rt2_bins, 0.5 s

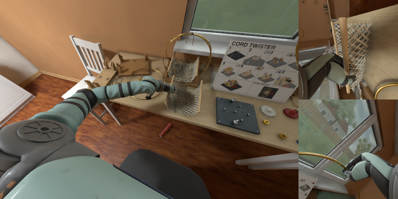R 569 -379 1367, 57 -26 -78, 71 -34 62, 0, tips 11 38 103, 18 42 104, 3 40 104. L 568 109 841, 74 7 -67, -8 100 1, 15, tips 13 -24 104, 17 -53 105, 3 -51 105. Base. Head 24 49. Camera 131 31 1353, 50 27 -82, 40 -91 -5

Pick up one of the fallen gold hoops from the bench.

0 128 128 128 128 128 128 255 128 128 128 128 128 128 128 128 128 128 128 128 128 128 128 237 128 123 128 128 131 128 128 126 128 128 128 128 128 128
